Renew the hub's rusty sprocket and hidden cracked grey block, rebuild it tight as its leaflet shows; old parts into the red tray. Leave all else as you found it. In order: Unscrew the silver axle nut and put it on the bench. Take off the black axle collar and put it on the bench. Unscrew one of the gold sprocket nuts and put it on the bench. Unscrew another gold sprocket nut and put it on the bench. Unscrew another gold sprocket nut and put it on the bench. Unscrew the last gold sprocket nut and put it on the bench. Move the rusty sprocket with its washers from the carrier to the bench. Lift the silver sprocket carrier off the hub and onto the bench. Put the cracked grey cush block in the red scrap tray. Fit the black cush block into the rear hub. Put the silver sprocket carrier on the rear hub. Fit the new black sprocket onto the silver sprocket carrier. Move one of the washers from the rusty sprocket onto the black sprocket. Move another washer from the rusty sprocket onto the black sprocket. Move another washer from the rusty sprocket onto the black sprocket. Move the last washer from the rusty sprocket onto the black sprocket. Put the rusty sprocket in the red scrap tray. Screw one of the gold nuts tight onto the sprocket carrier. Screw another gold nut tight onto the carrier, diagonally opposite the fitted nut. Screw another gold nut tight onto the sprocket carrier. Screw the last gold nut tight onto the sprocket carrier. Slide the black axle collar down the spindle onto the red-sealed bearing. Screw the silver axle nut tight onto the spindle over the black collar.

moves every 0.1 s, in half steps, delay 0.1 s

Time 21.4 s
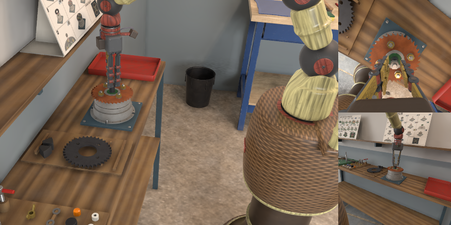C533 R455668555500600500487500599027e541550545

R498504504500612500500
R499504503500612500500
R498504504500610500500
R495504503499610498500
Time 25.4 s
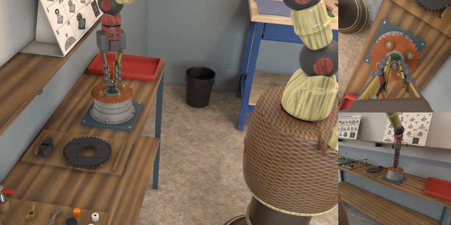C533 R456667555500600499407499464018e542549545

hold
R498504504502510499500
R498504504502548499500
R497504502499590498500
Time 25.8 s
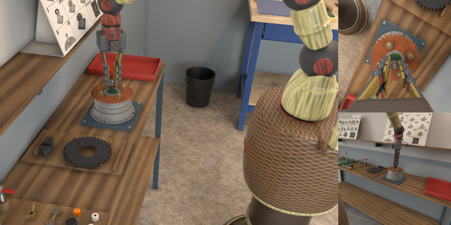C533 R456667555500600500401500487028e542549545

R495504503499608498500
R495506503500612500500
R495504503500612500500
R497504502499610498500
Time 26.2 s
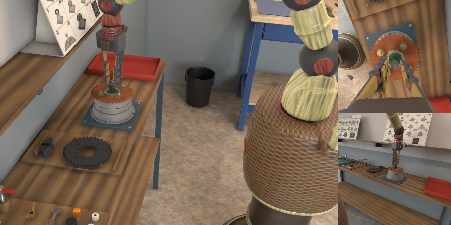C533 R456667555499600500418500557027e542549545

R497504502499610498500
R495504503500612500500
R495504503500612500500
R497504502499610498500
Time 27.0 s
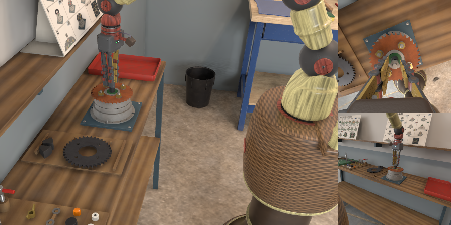C533 R456668555500600500565500576027e542549545

R497504502499610498500
R496504505500610500500
R497504502500612500500
R497504502500612500500
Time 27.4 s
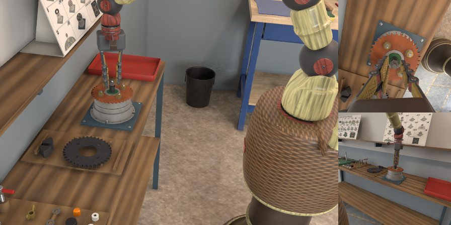C533 R456667555500600500600500502027e541549545

R497504502499610498500
R497504502499602498486
R495504503500564500500
R495504503500522500500
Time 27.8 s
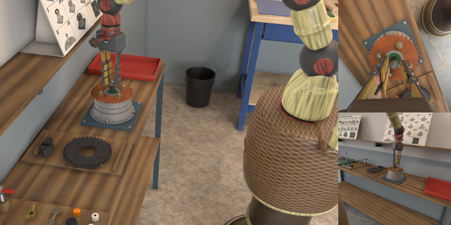C533 R456668555500600500578499438027e541549545

R497504502500504500500
R497504502500494500500
R498504501499454498500
R498504501499412498500
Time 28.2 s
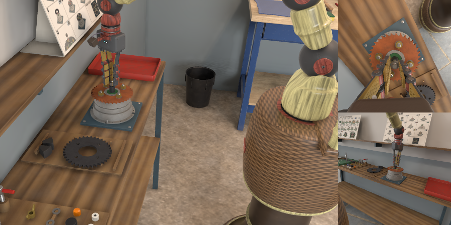C533 R455667555500600500585500448019e541549545

R498504501500392500493
R498504501500388500504
R498504501501386497500
R498504501501386497500
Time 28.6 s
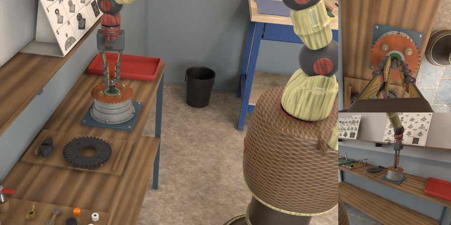C533 R455667555500600500596500527018e541549545

R498504501499388498500
R499504503499388498500
R499504503499388498500
R499504503499388498500
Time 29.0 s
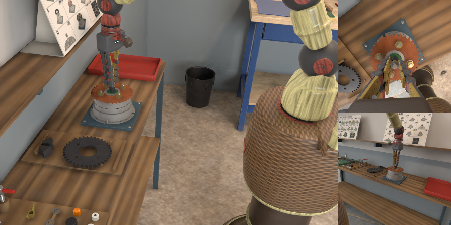C533 R455667555500600500535500594018e542549545

R499504503502388499500
R499504503502388499500
R498504501499388498500
R497504502499388498500
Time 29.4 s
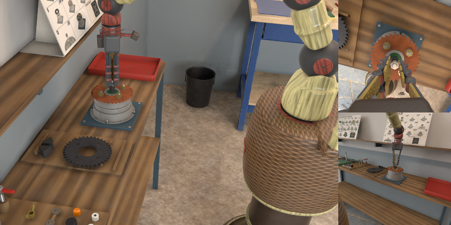C533 R456667555499600500463500593018e542549545

R498506504499388498500
R498504504502388499500
R497504502502388499500
R497504502500388500500
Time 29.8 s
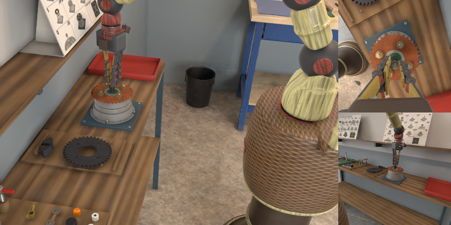C533 R456667555500600500406500534018e542549545

R498504504499390498500
R498504504500398500500
R497500502500436500500
R497496502500476500500
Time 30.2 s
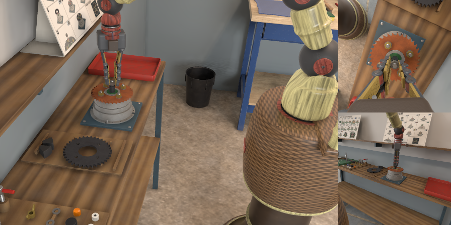C533 R456667555500600499406499466018e542549545

hold
hold
hold
R497496502
R498486504499502498500
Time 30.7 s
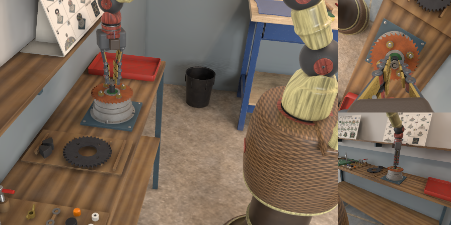C533 R456666555500600499407499464018e542548545

R497476507499510498500
R497472514500520500500
R497480525500546500500
R497496537499574498500
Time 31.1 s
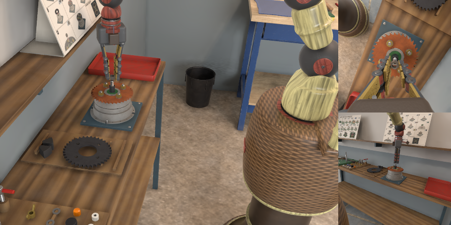C533 R456660557499600499403499476018e544546546

R496512547499592498500
R495522550501600497500
R496528551502604499500
R496532551502606499500
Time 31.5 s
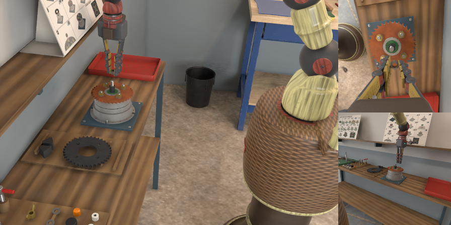C533 R456662567500600499410500544018e542549551

R498534550500606500500
R498538550500604500500
R499540552500602500500
R497548553500594500500
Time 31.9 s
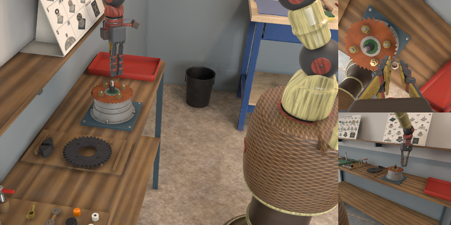C533 R457669577500600499468501595018e540554557

R497562560502572499500
R497580565502546499500
R497586560500522500500
R496584551
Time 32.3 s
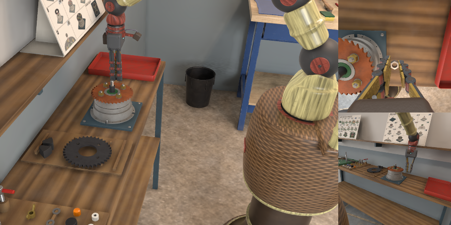C533 R457685591500600499516501599018e535565565

R496572533
R497558514
R496542505
R495530503
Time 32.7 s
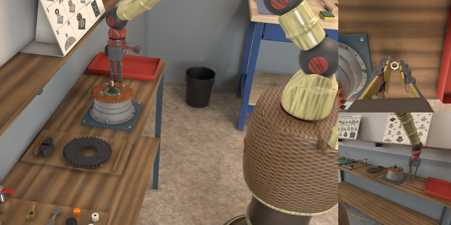C533 R457698595500600500516500599018e532572568

R495520503
R497514502
hold
hold
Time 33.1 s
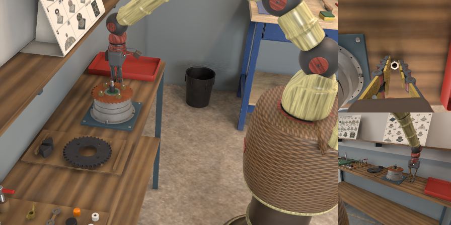C533 R457700595500600500516500599018e532574568

R497508502500500500511
hold
hold
hold
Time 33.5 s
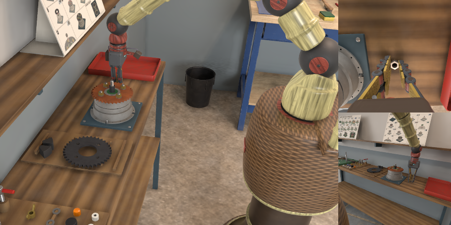C533 R457700595499600500516500599018e532573568

hold
hold
hold
hold
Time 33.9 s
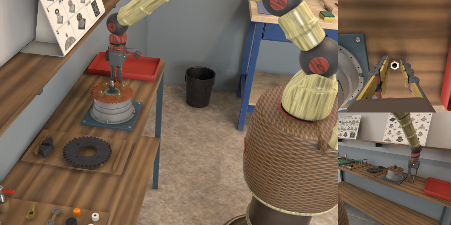C533 R457700595499600500516500599029e532573568

hold
hold
R496500505
R495488503499502498504
R495470503
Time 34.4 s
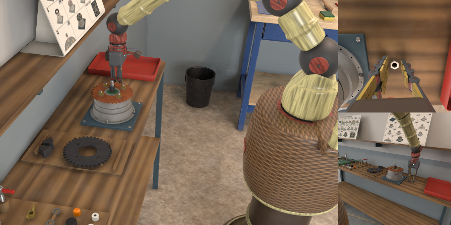C533 R457699595500600500516500599030e532573568

R496454498500500500500
R497438483
R494426466
R493418446
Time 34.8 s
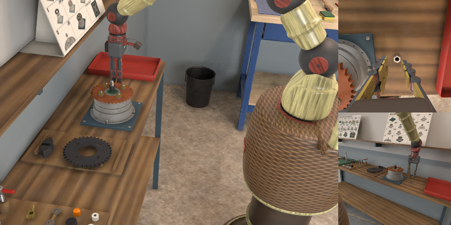C533 R457685591499600500516500599033e536564564

R494416429
R493418415
R494426408
R493444404
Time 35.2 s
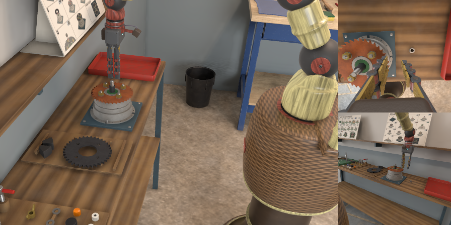C533 R456667573499600500516500599033e541551553

R494462405
R493482427
R494494452
R497504479
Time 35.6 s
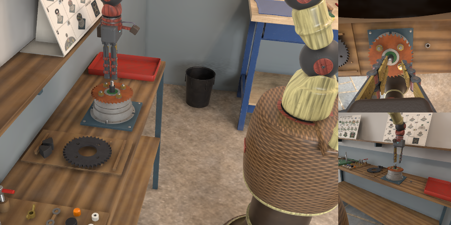C533 R456661556500600500516500599033e544547545

R495504496
hold
hold
R496510500
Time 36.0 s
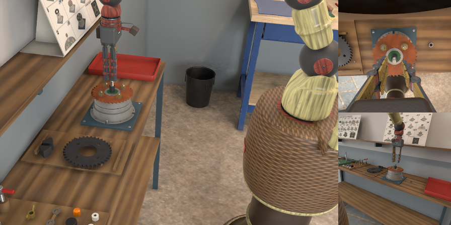C533 R456660555500600500516500599033e544546545

R496518500
R495530503
R495538503
R494542501
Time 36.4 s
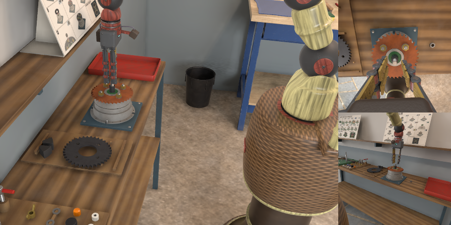C533 R456666555500600500516500599033e542549545

R496538500
R497528502
R497520502
R497512502
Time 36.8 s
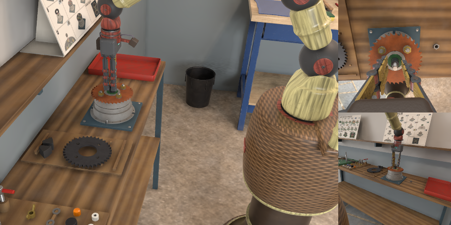C533 R455671555500600500516500599033e540551545

hold
hold
R498504504500500500481
hold
hold
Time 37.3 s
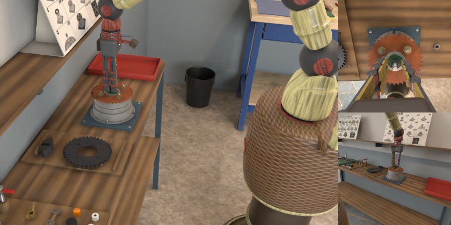C533 R456672555499600500516500599033e540551545

hold
hold
hold
hold
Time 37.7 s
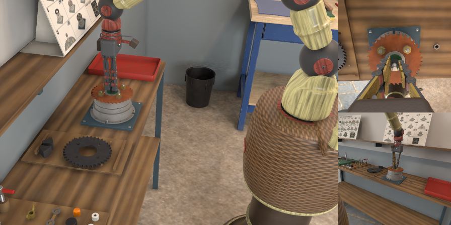C533 R456672555499600500516500599019e540551545

hold
R496504500499500498495
hold
hold
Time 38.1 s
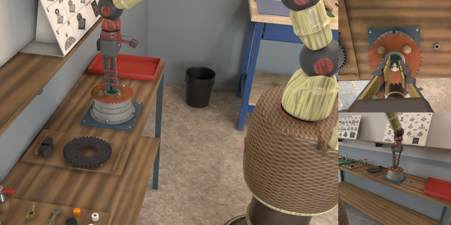C533 R456672555500600500516500599018e540551545

R496504500500500500500
hold
hold
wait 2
R497494502
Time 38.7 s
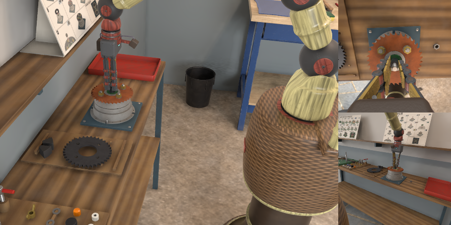C533 R456671555500600500516500599018e540551545

R497482502
R497460502
R496446505
R496446521
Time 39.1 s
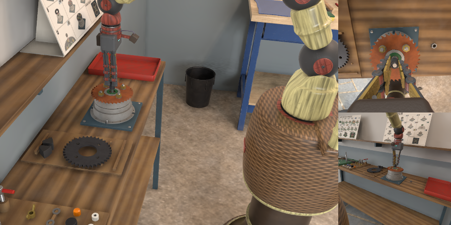C533 R456663555499600500516500599018e543547545

R498460543
R498490578
R500524600
R500552605
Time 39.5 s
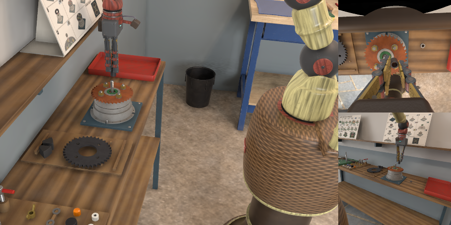C533 R457660569500600499516501599019e543548552

R500562600502500499500
R502568597
R500568598
R500568600
